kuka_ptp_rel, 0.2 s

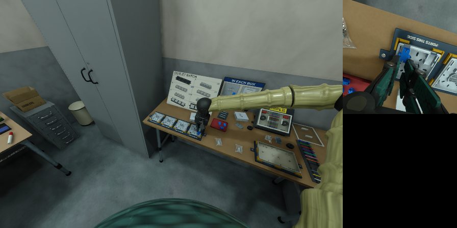R joints 113 48 56 121 82 70 -79, 667 -213 851, 19 -10 -98, 48 88 0, 12. Torso joints 578. Base. Camera 135 -2 1436, 76 -2 -65, -2 -100 0

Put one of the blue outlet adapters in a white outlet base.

PTP_REL {A1 -0.19, A2 -0.08, A3 -0.11, A4 -0.04, A5 -0.20, A6 -0.16, A7 0.12}
GRIP(7.8)
